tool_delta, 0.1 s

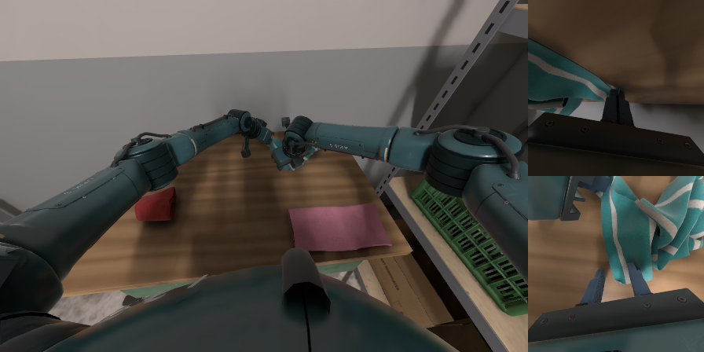R 77 475 495, -6 91 40, 89 -14 43, 41. L 15 476 634, 43 74 52, -80 4 59, 2. Base. Camera 1293, 0 73 68, 100 0 0

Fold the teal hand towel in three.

R499503502500500500460 L505499504500501500498
